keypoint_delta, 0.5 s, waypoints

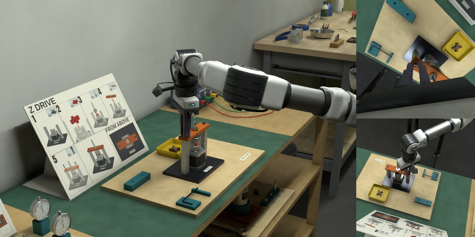R 23 599 1485, 0 100 1, -31 -1 95, 16. Base. Camera 761, 0 35 94, 100 0 0

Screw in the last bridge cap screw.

R501500500523500528474500472 B500500500
